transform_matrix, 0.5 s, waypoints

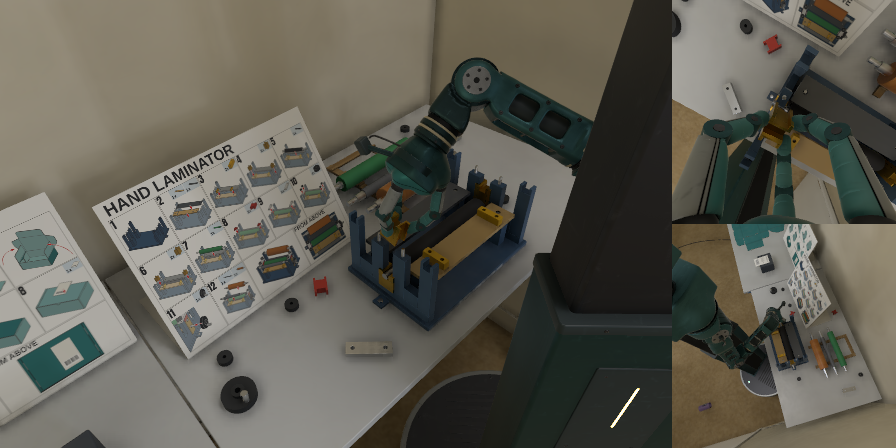R 106 272 177, 2 22 -97, 71 -69 -15, 25, tips 0 -28 154, 15 9 153, -15 9 153. Base. Camera -485 305 695, 75 10 -66, 6 -100 -7
matrix: 0.704 0.710 0.017 0.106 0.689 -0.689 0.225 0.272 0.171 -0.146 -0.974 0.177; gripper: 0.025; thumb: 0.000 -0.028 0.154; index: 0.015 0.009 0.153; middle: -0.015 0.009 0.153
base: 0.000 0.000 0.000

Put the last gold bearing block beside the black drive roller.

matrix: 0.700 0.715 0.010 0.104 0.692 -0.681 0.239 0.275 0.177 -0.160 -0.971 0.170; gripper: 0.011; thumb: 0.000 -0.014 0.146; index: 0.010 0.006 0.151; middle: -0.010 0.006 0.150
